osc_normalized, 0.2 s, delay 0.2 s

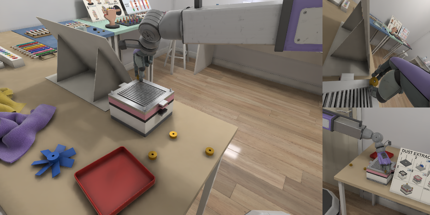R 797 -26 877, 0 1 -100, 76 -65 -1, 23, tips 16 27 122, 24 65 123, 6 65 123, -8 28 68, -17 30 58. Base. Camera 391 517 1216, 40 -71 -58, -85 -52 5

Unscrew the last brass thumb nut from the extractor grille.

[0.001, -0.001, 0.003, -0.008, 0.000, -0.094, 0.33, -0.005, 0.008, 0.001, 0.000, 0.000, 0.000, 0.000, 0.000, 0.000, 0.000, 0.005, 0.007, -0.001, 0.003, 0.026, 0.000, 0.000, 0.000]
